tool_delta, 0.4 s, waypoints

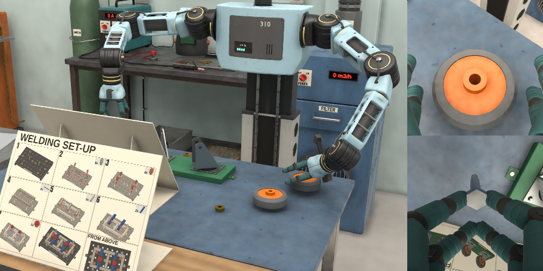R -307 548 1738, 0 100 0, 100 0 -8, 12, tips 18 -13 131, 19 16 131, -19 6 130, -19 -4 130. L 323 640 1504, -28 57 77, 94 0 35, 112, tips 19 66 131, 19 -65 131, -19 -66 131, -19 65 131. Base. Camera 1495, 0 33 95, 100 -1 0

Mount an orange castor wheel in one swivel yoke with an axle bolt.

R500500500500500500488t500515493i500476489m500479488r500522487 L495500519500500500471t500482500i500518500m500511500r500488500
